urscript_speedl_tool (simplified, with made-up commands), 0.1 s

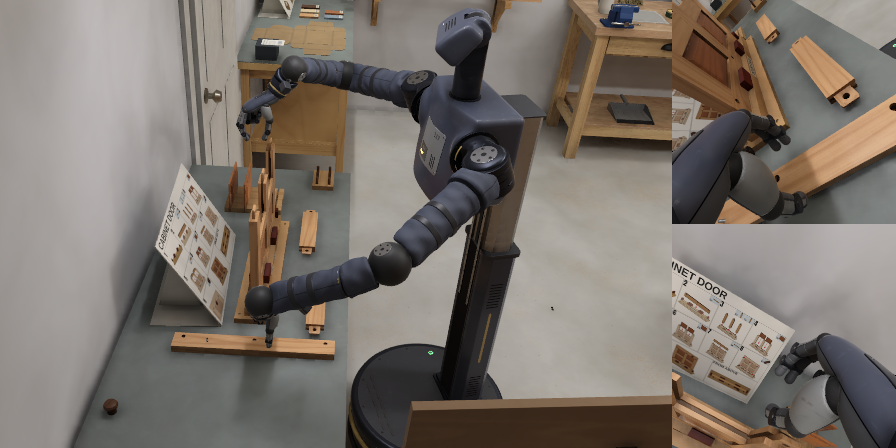R -188 891 1733, -1 99 -14, -100 -1 -1, 33, tips 15 23 124, 24 72 125, 6 70 125, -10 41 66, -22 39 59. L -111 1206 1258, -2 100 1, -1 1 -100, 59, tips 15 -10 124, 24 -83 125, 7 -84 126, -10 -40 66, -21 -39 60. Base. Camera 1268, 3 56 82, 100 -5 0

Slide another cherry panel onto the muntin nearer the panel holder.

right: speedl(in_tool([-0.091, 0.064, -0.002, 0.06, 0.17, 0.04]), a=5)
right: rq_move(173)
right: set_thumb([0.001, 0.026, -0.005])
right: set_index([0.000, 0.000, 0.000])
right: set_middle([0.000, -0.013, -0.005])
right: set_ring([0.000, 0.000, 0.000])
right: set_little([0.000, 0.000, 0.000])
left: speedl(in_tool([-0.004, 0.004, 0.003, 0.00, 0.00, 0.00]), a=5)
left: rq_move(98)
left: set_thumb([0.000, 0.000, 0.000])
left: set_index([0.000, 0.000, 0.000])
left: set_middle([0.000, 0.000, 0.000])
left: set_ring([0.000, 0.000, 0.000])
left: set_little([0.000, 0.000, 0.000])
set_base([0.000, 0.000, 0.00])
